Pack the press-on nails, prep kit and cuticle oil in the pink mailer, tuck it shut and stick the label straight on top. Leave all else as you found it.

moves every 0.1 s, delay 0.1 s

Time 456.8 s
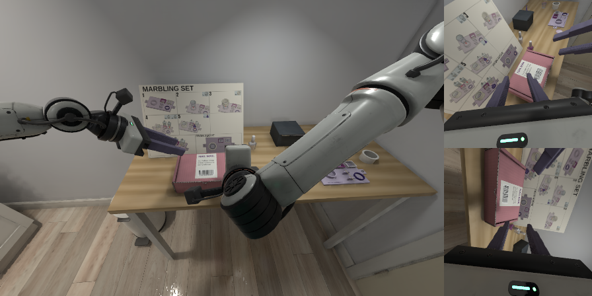C541 R505584333495557582496418557049e570510304 L464583347558569542559501419049e377518263 E496542

hold
hold
hold
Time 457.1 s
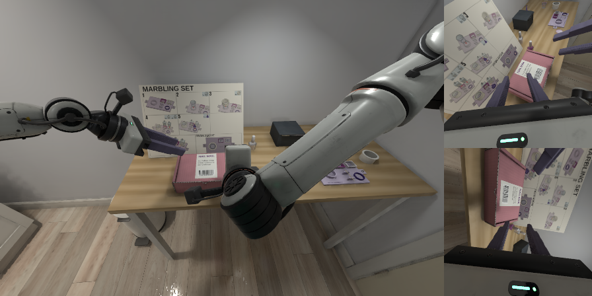C541 R505584333495557582496418557049e570510304 L464583347558569542559501419049e377518263 E496542

done
